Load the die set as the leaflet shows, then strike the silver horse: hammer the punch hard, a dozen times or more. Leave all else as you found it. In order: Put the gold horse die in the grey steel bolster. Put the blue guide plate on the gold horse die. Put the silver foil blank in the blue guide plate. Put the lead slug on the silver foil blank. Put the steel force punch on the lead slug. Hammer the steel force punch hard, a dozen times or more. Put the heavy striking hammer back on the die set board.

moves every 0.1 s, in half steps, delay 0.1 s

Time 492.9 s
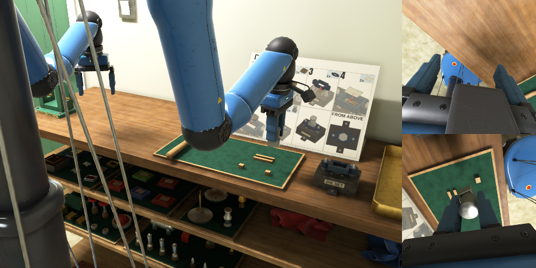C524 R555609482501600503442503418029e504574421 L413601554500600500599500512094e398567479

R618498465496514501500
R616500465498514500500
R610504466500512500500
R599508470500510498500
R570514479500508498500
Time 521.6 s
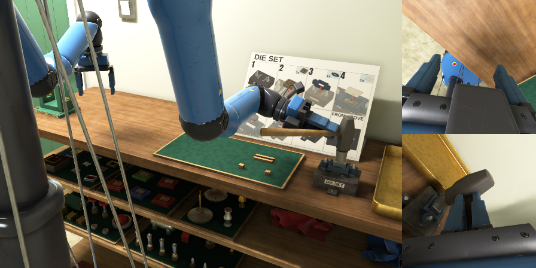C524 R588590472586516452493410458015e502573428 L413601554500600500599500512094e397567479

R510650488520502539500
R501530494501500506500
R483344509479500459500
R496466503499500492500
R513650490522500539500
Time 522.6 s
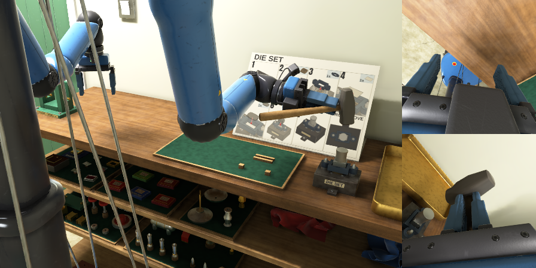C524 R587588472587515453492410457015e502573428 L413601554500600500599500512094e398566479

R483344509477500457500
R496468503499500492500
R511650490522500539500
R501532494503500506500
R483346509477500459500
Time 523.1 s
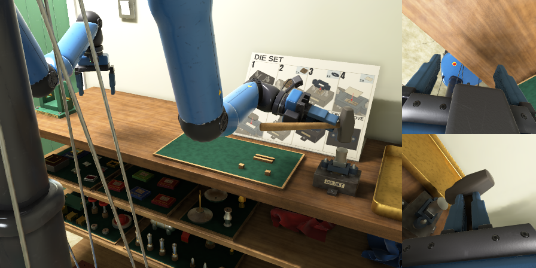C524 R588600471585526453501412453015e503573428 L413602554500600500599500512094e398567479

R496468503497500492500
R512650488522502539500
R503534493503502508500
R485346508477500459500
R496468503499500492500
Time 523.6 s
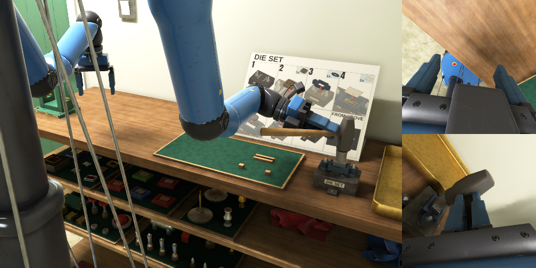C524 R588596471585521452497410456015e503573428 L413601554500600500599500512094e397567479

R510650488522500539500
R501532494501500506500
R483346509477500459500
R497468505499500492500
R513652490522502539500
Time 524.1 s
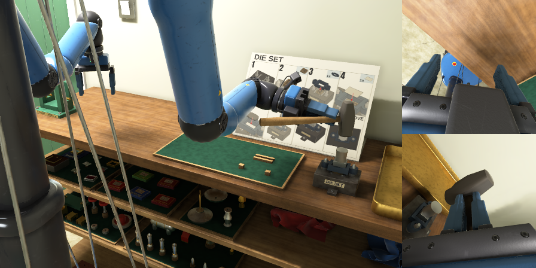C524 R587584472587510452488409461015e502573428 L413601554500600500599500512094e397567479

R503532493503500506500
R483346509479500459500
R496468501499500492500
R510652488523500541500
R501532494501500506500
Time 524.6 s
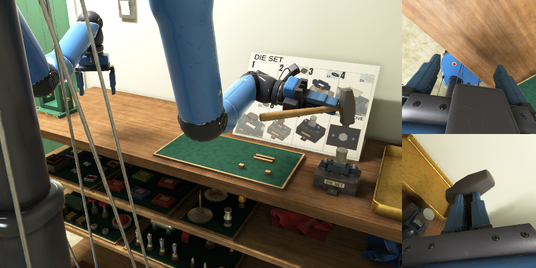C524 R588594471586520453497411455015e503573428 L413602554500600500599500512094e398567479

R482322511474500452500
R482332511479502457500
R488436500491502481500
R496488499
hold
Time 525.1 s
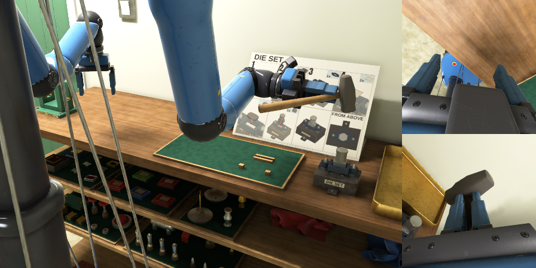C524 R586575472587499451480409465015e502573428 L413602554500600500599500512094e398567479

R504520497503500506500
R517636491520500535500
R522712486531500556500
R501536496504500510500
R481342509477500459500
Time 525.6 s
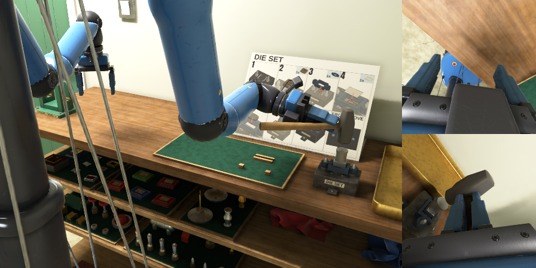C524 R589600471584526453501412453015e503573428 L413602554500600500599500512094e398567479

R496466503498500490500
R511648490522500539500
R503530493503500506500
R485344508479500457500
R496468503497500492500
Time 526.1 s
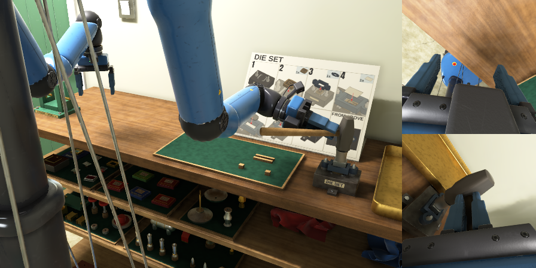C524 R588590472587515453493410458015e502573428 L413602554500600500599500512094e397567479

R513648490522502539500
R503532493503502506500
R483344509477500459500
R494466503497498492500
R511650490522500539500
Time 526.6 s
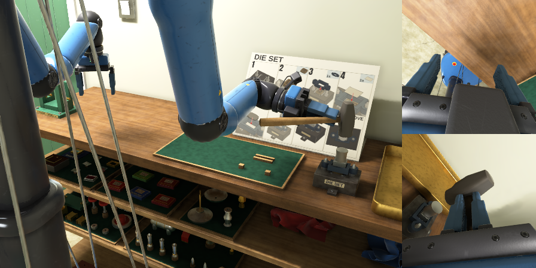C524 R587584472587510452488409460015e502573428 L413602554500600500599500512094e397567479

R503532493503502506500
R485344508477500459500
R496468503497500492500
R511650490522500539500
R501532494503500506500
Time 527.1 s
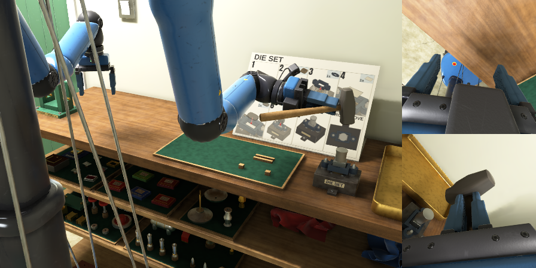C524 R588594472586520452497410456015e503573428 L413602554500600500599500512094e398567479

R483344507477500459500
R498468502499500494500
R513652490522502539500
R501534494501502504500
R483346509477500459500
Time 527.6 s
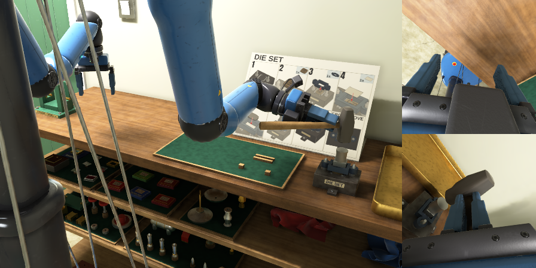C524 R589600471584524452499411454015e503573428 L413601554500600500599500512094e397567479

R496468503499500494500
R512650488522500539500
R503534493503500506500
R483346509477500459500
R496468503499500492500
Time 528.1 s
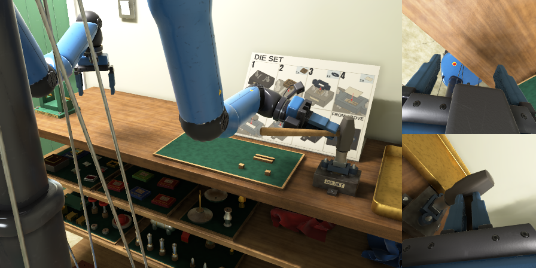C524 R588590472587515452493410458015e502573428 L413601554500600500599500512094e397567479

R513650490522502539500
R503532493501502506500
R483346509477500459500
R496468503499498492500
R510650488522500539500
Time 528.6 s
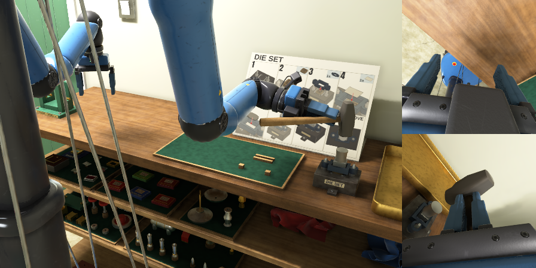C524 R587583473587509452488409460015e503573428 L413601554500600500599500512094e398566479

R501532494501502506500
R483346509477500459500
R498470502499500492500
R512652488522502539500
R503532493501502506500
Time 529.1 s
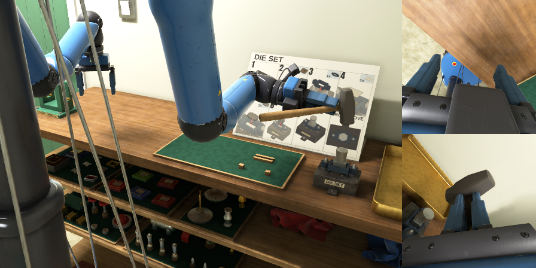C524 R587588472587515452492410457015e503573428 L413601554500600500599500512094e398566479

R483344509477500459500
R496468503499498492500
R512652488522500539500
R503532493503502506500
R483346511479500459500
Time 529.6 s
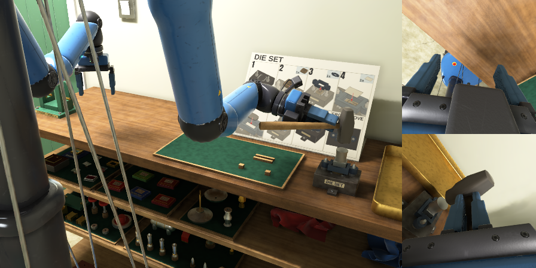C524 R589600471585524452499411454015e503573428 L413601554500600500599500512094e397567479

R497468505499500492500
R512652488522502539500
R501532494501500506500
R481322509474500453500
R481328509479500455500
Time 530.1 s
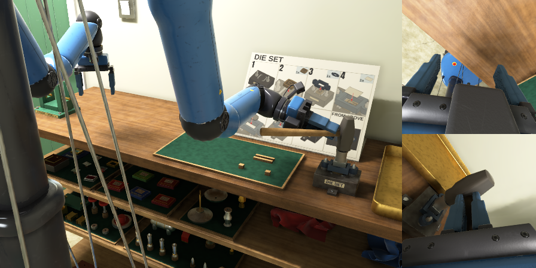C524 R588590472587514452492409459015e502573428 L413602554500600500599500512094e397567479

R488434500491502481500
R494488499
hold
R502518500503500504500
R517634491520498535500
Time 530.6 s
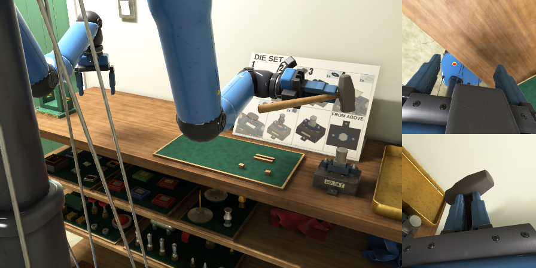C524 R586575473587500451480409464015e502573428 L413601554500600500599500512094e398566479

R522712486531498556500
R503536493504500510500
R483344509477500459500
R496468503499500492500
R511648490522502539500
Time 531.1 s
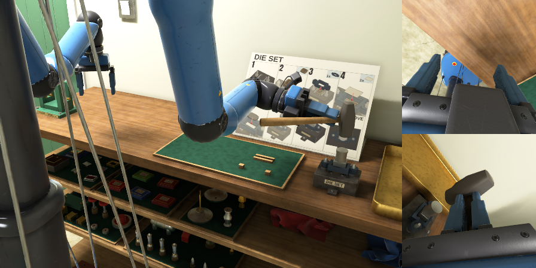C524 R587585472587510452489409460015e502573428 L413601554500600500599500512094e397567479

R501530494503502506500
R485344508477500459500
R498468502499500492500
R511648490522500539500
R501532494501500506500
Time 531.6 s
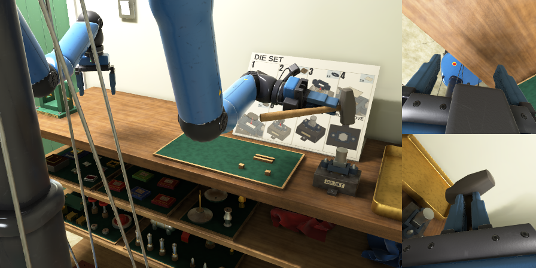C524 R588588472586515452492410457015e503573428 L413601554500600500599500512094e398566479

R483344509477500459500
R498466502499500492500
R513650490522502539500
R501532494503500506500
R483344509477500459500
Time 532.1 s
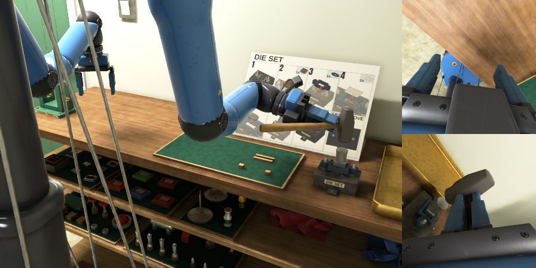C524 R589600471584526453501412453015e504573428 L413602554500600500599500512094e398567479

R496466503499500494500
R510650488522500539500
R501532494501500504500
R485344508477500457500
R498468502499500492500
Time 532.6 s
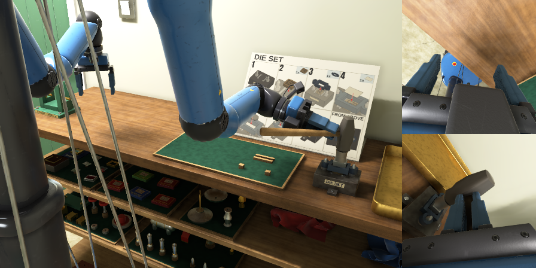C524 R588596471586521453497410456015e503573428 L413601554500600500599500512094e397567479

R513652490522502539500
R501532494501502506500
R483344509477500459500
R496468503499500492500
R510650488522500539500
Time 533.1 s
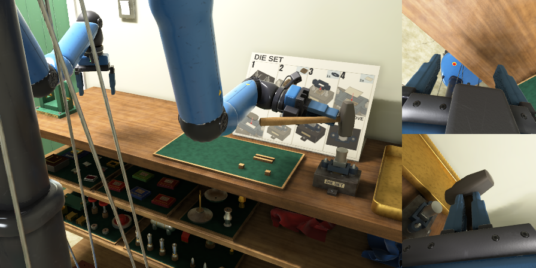C524 R587583473587509452487409460015e503573428 L413601554500600500599500512094e398566479

R501532494501500506500
R485344508477500459500
R498468502499500492500
R510652488522502539500
R501532494503502506500
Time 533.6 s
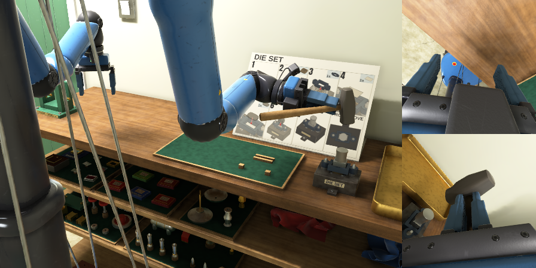C524 R588588472587515452492410458015e503573428 L413601554500600500599500512094e398566479

R485344508479500459500
R498470502499498492500
R510652488522500539500
R501532494501502508500
R483346509477500459500
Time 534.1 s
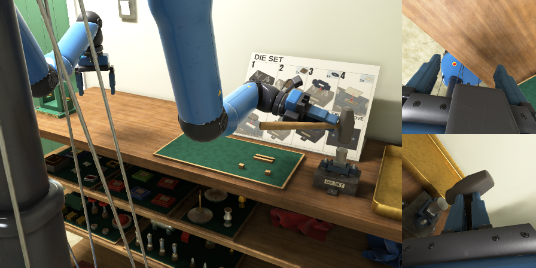C524 R588600471585526453501412453015e503573428 L413602554500600500599500512094e398567479

R496470503497500492500
R513652490522500539500
R501532494503500506500
R483346509477500459500
R496468503497500492500
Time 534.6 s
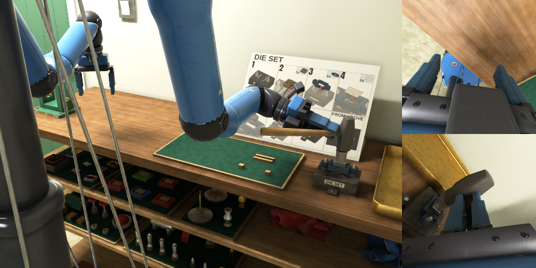C524 R588590472587515453493410458015e502573428 L413602554500600500599500512094e397567479

R513650490522502539500
R501532494503502506500
R483346509477500459500
R496470503499500494500
R512650488522502539500
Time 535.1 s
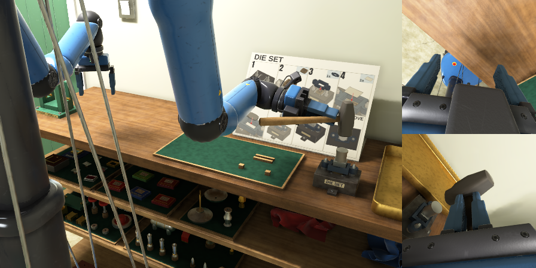C524 R587583473587509452488409460015e503573428 L413601554500600500599500512094e398566479

R501532494501500506500
R482322511474500452500
R481330509479500455500
R488434500491502481500
R494488499
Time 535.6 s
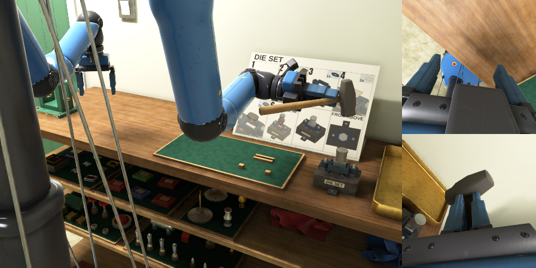C524 R586576473587501451481409464015e502573428 L413601554500600500599500512094e398566479

hold
hold
hold
R517634491520498535500
R524728486534498559500
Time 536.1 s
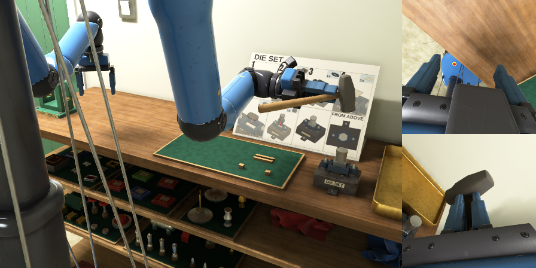C524 R586578473587503451483409463015e503573428 L413601554500600500599500512094e398566479

R501546492506500511500
R481344509479500459500
R496466503499500492500
R513648490522502539500
R501530494501502506500
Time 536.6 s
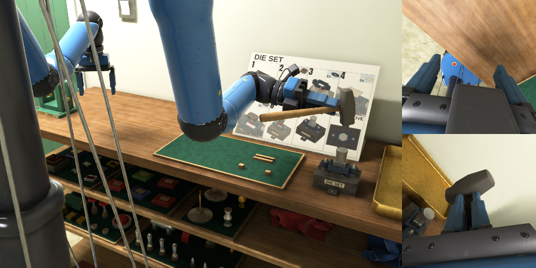C524 R588588472587515453492410457015e503573428 L413601554500600500599500512094e398566479

R483344509477500459500
R498468502499500492500
R512650488522500539500
R501530494503500506500
R483346509477500459500
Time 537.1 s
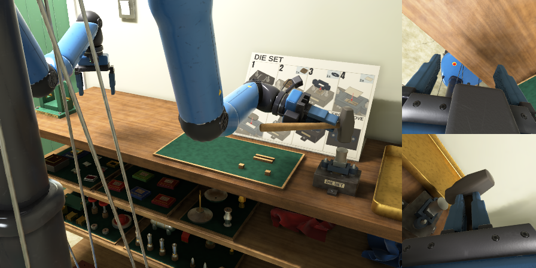C524 R589600471584526453501412453015e503573428 L413602554500600500599500512094e398567479

R498468502497500494500
R512650488522502539500
R501530494503502506500
R483346509477500459500
R496468503497500492500
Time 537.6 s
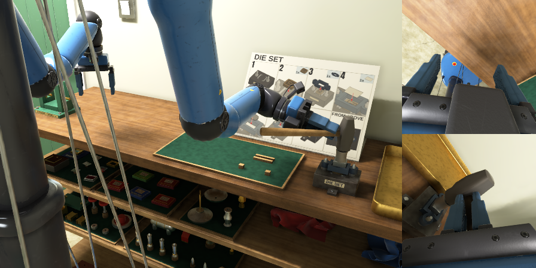C524 R588590472586516452493410458015e502573428 L413602554500600500599500512094e397567479

R512650488522500539500
R503532493503500506500
R483344509477500459500
R496466503499500492500
R511650490522500539500
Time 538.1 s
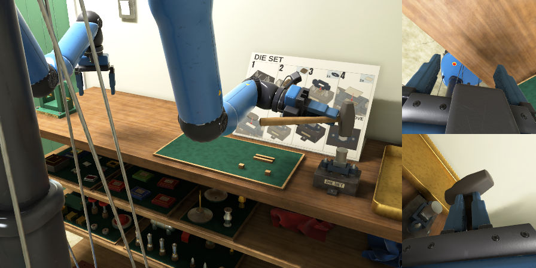C524 R587584472587510452489409460015e502573428 L413601554500600500599500512094e397567479

R501532494501500506500
R485344508477500457500
R498470502499500492500
R511650490522502539500
R501532494503502506500
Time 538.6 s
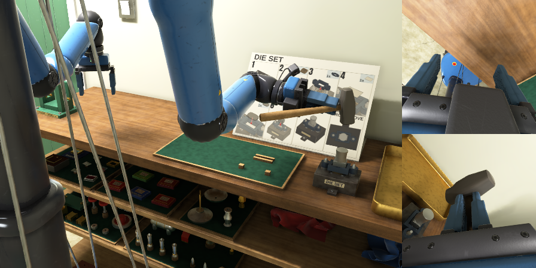C524 R588588472587515452492410458015e503573428 L413601554500600500599500512094e398566479

R485346508477500459500
R496468503499498492500
R510650488522500539500
R501534494503502506500
R485346508477500459500
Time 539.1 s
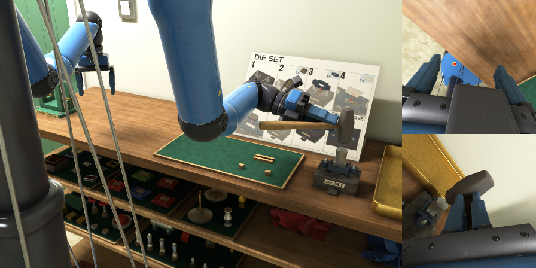C524 R588600471584526453501412453015e503573428 L413602554500600500599500512094e398567479

R499468504499500494500
R511650490522502539500
R501532494501500506500
R483344509477500459500
R496470503499500492500
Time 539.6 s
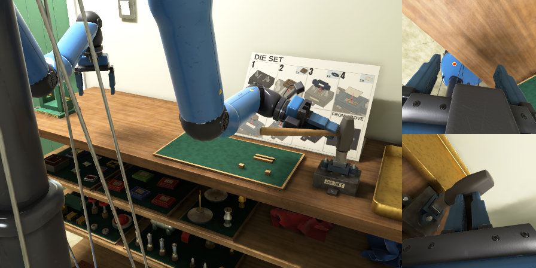C524 R588590472587515452493409458015e502573428 L413602554500600500599500512094e397567479

R512650488522500539500
R503534493503500508500
R483346509479500459500
R497468505499500494500
R510650488522502539500
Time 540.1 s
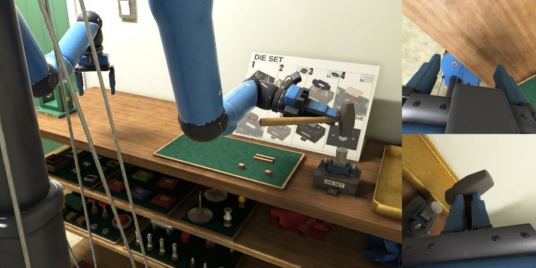C524 R587584472587510452488409460015e502573428 L413601554500600500599500512094e397567479

R501532494501500506500
R483346509477500459500
R498468502497500492500
R513650490522502539500
R501532494503502506500
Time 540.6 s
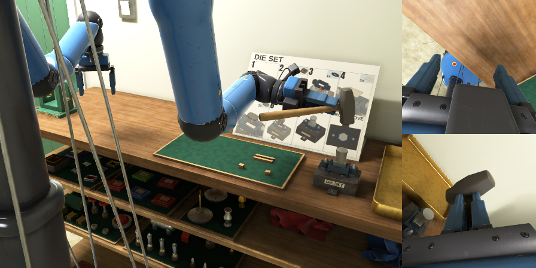C524 R588588472587515452492410458015e503573428 L413601554500600500599500512094e398566479

R481322509474500452500
R481332509477500455500
R488436500
R496488499497500494500
hold
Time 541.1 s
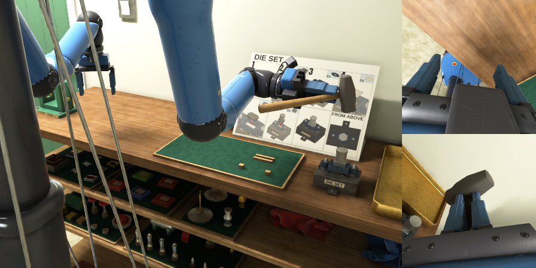C524 R586575472587500451480409465015e502573428 L413602554500600500599500512094e398567479

R502520500503500504500
R517636491520500535500
R522714486531500556500
R501536494506500509500
R481342509479498459500
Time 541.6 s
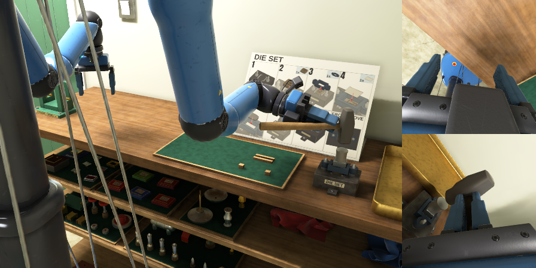C524 R589600471584525452501411454015e504573428 L413602554500600500599500512094e398567479

R498466502499500492500
R513648490522502539500
R503530493501502504500
R485344508477500459500
R496468503499500492500
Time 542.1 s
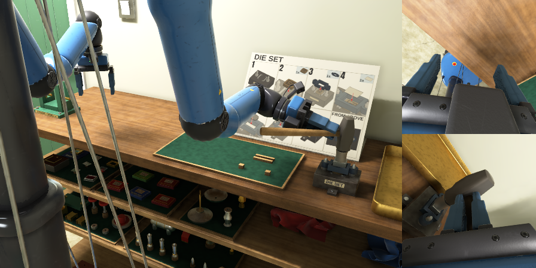C524 R588596471585521452497410456015e503573428 L413601554500600500599500512094e397567479

R511650490522500539500
R501532494501500506500
R483344509477500459500
R497468505499500494500
R513652490522500539500
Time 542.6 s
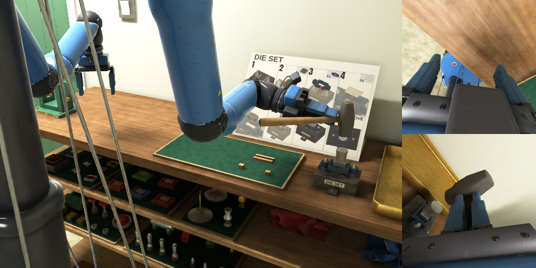C524 R587584472587510452488409461015e502573428 L413601554500600500599500512094e397567479

R503532493501500506500
R485344508477500459500
R498468502499500494500
R512652488524502539500
R501532494503502506500
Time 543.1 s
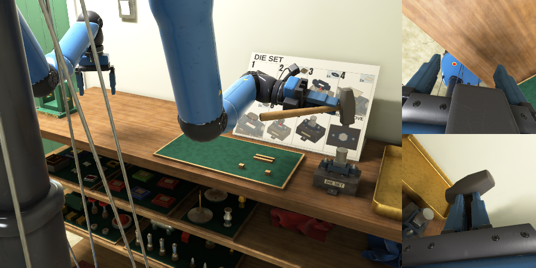C524 R588588472587515452492410458015e503573428 L413601554500600500599500512094e398566479

R483344509477500459500
R496468503499500492500
R513652490522500539500
R501530494501500506500
R483344509477500457500
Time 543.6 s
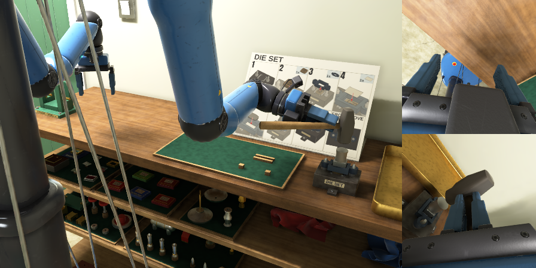C524 R589600471584526453501412453015e503573428 L413602554500600500599500512094e398567479

R496470503499500492500
R513652490522502539500
R503534493501502506500
R483344509477500459500
R496468503499500494500
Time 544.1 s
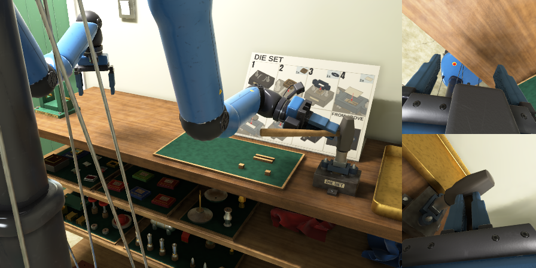C524 R588596471585520452496410457015e503573428 L413601554500600500599500512094e397567479

R513648490522500539500
R501530494503500506500
R483344509479500459500
R496468503499500492500
R513650490522500539500
